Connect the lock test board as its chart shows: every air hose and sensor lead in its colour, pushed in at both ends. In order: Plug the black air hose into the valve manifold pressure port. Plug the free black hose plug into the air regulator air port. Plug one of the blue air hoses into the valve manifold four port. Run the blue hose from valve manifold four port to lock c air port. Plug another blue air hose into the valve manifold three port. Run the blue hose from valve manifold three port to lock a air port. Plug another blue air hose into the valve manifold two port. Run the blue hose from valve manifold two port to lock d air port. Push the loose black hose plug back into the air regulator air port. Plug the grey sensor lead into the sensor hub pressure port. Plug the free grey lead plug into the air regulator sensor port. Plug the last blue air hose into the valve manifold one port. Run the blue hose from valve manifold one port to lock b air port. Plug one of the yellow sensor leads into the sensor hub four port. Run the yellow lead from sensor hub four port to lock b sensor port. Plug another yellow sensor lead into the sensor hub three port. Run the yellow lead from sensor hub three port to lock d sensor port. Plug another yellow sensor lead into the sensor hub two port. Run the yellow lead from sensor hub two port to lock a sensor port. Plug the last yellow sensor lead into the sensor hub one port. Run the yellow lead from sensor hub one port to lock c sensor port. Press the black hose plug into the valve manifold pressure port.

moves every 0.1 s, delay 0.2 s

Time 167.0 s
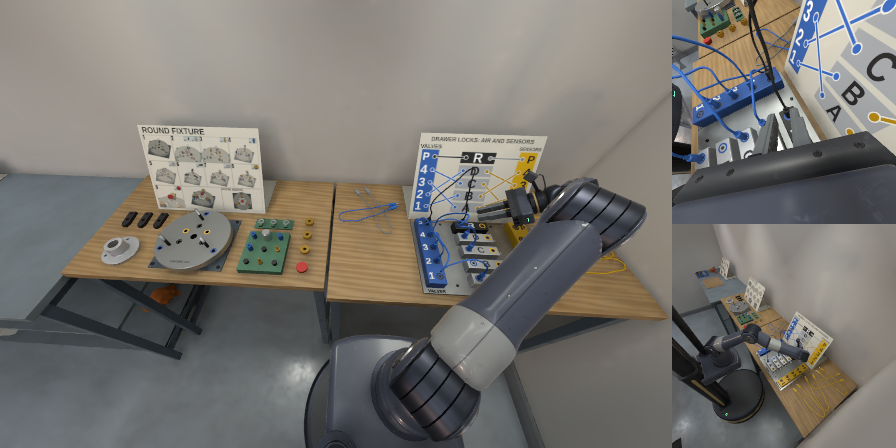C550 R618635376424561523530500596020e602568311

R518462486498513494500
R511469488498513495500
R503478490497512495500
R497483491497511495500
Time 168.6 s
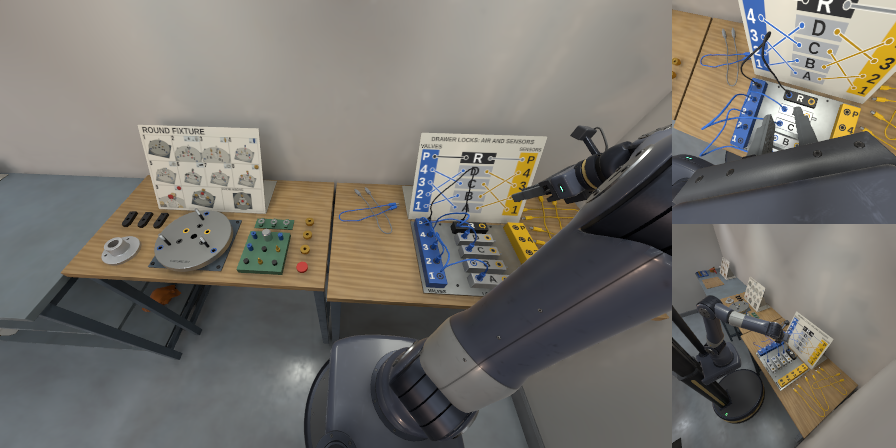C550 R616600360477586545589500545030e566530281

R478491498491522497500
R475495501490523498500
R473497503489523499500
R472498504489524500500
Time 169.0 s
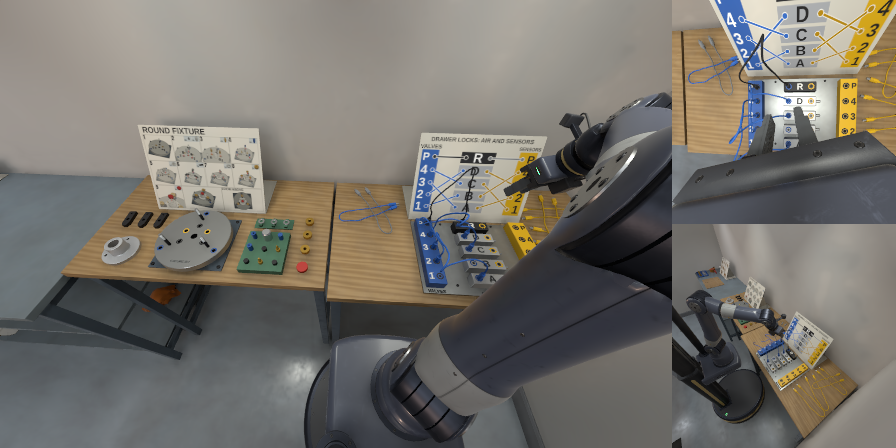C550 R607596359495593537599500514030e555526275

R472499505489524501500
R470499505489525502500
R469499505488526504500
R468499505488528505500
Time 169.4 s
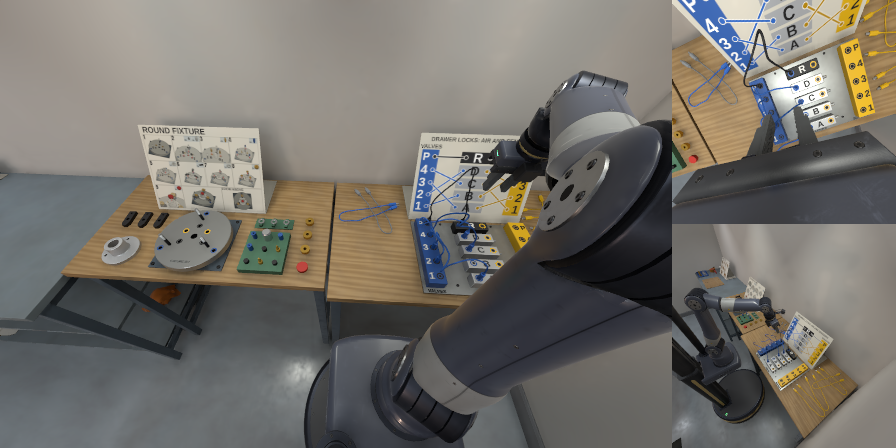C550 R594595361505598520597500477030e551526275

R466500506488530507500
R464500507489531508500
R466503510490531510500
R468508514491530511500
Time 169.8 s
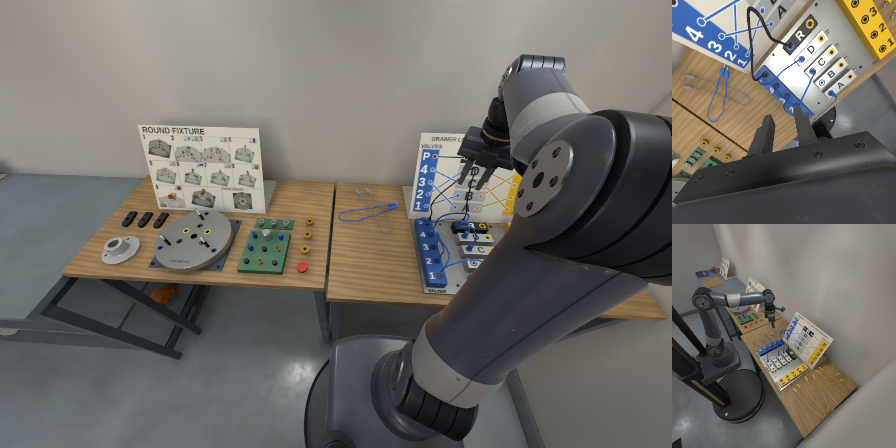C550 R579595363501600501578500438030e551528283

R471514520492529512500
R472518525493529512500
R474521528495530513500
R473522530497531514500
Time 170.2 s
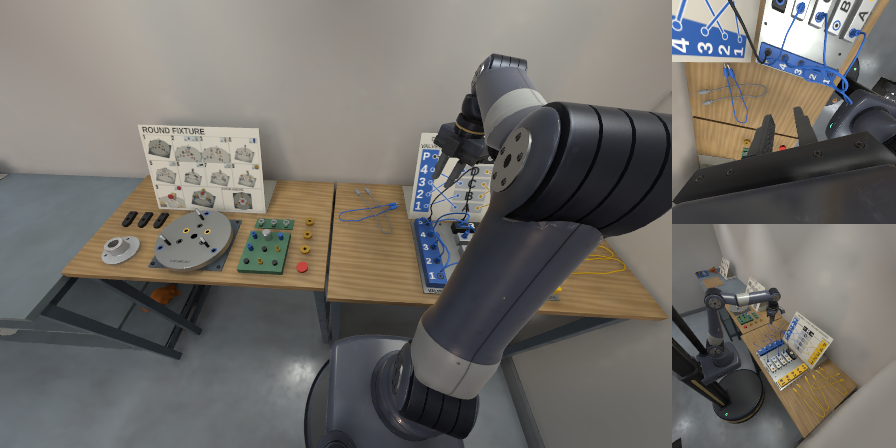C550 R566601372482598491544500410030e553532296

R473523530499531515500
R472523531500532515500
R472522530502532515500
R473522530504531515500
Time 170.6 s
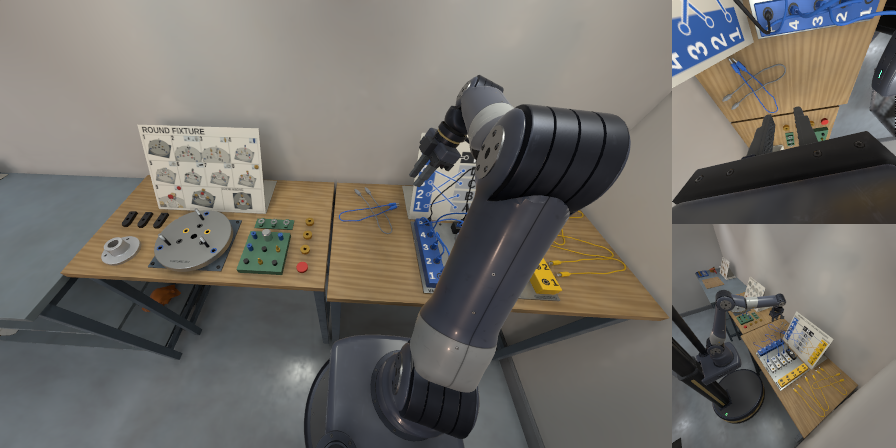C550 R553611385460591500498499400030e555537305

R474522529505530514500
R476522528506529512500
R478525527507527511500
R481529527508524509500
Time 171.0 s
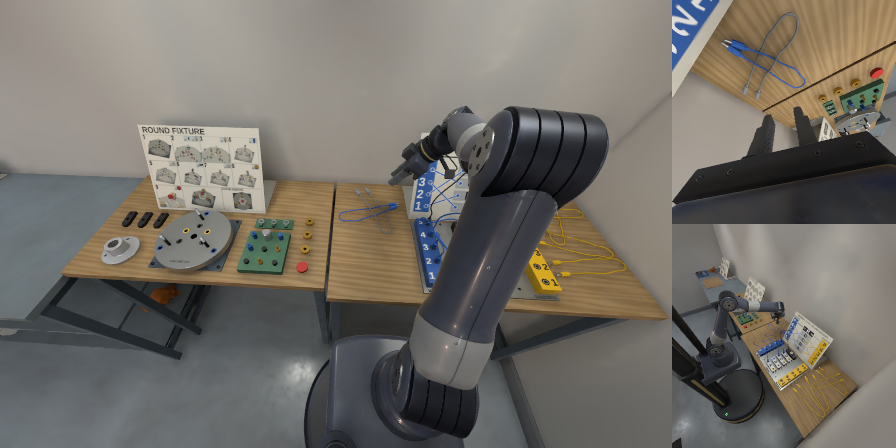C550 R542621398447581526455499411030e555538307

R483534528508522508500
R485537527508521507500
R488535525507519505500
R490532522507517504500
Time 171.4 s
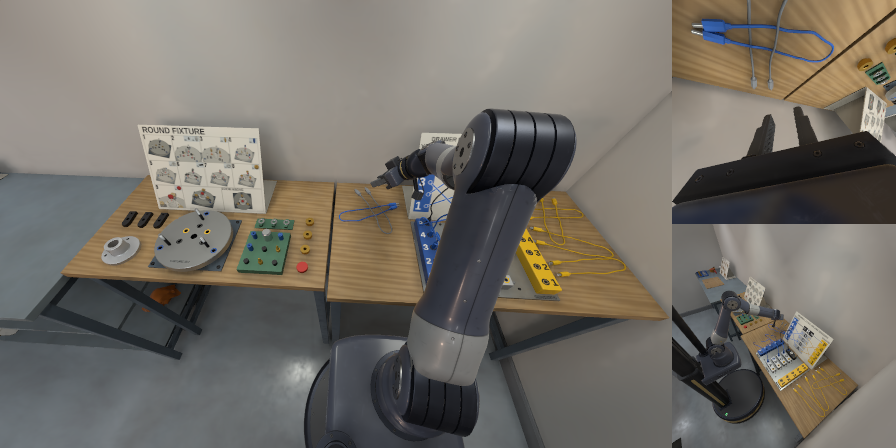C550 R533635410450570551428499430030e552542314

R492527518506514503500
R494522514505512502500
R496514509504508501500
R498508504502505500500
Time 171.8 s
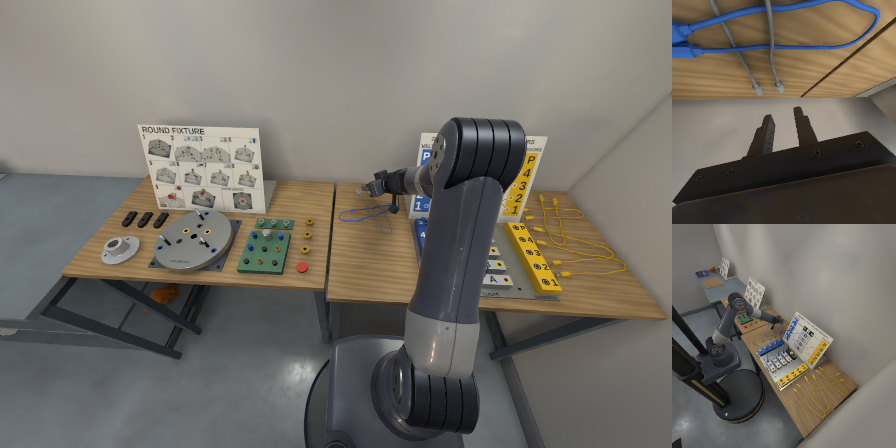C550 R529647419459563566415499448030e549548322

R500503501
R501500500501501500500
hold
hold
